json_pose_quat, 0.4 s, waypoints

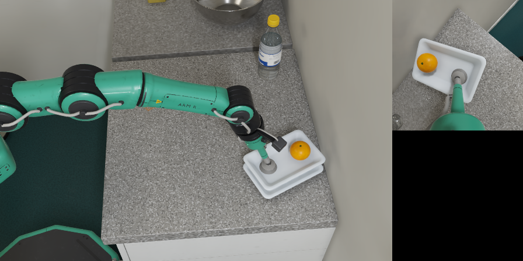R 571 -495 903, 22 -25 -94, -97 -5 -22, 0. Camera -25 -832 1970, 42 42 -80, 66 -75 -5
{"arm": {"position": [0.571, -0.495, 0.903], "rotation": [0.010, 0.706, -0.688, 0.168], "gripper": 0.000}}

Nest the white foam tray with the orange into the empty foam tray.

{"arm": {"position": [0.572, -0.497, 0.901], "rotation": [0.006, 0.704, -0.688, 0.176]}}
